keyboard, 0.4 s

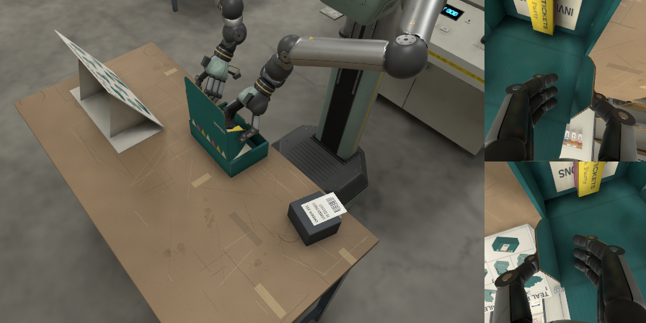R -130 866 936, -47 75 -45, 52 -18 -84, 43, tips 0 -40 145, 23 20 146, 0 20 146, -23 21 146. L -21 863 794, -57 75 -34, 67 18 -73, 43, tips 0 40 145, 23 -20 146, 0 -20 146, -23 -20 146. Base. Camera 1053, 1 79 61, 100 -1 0

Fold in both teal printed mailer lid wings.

R> f3 w2 i3 q1 j4 x9 index 0 -6 0 middle 0 -6 0 ring 0 -6 0 L> d2 f3 s2 k5 e1 l2 x8 index 0 6 0 middle 0 6 0 ring 0 6 0
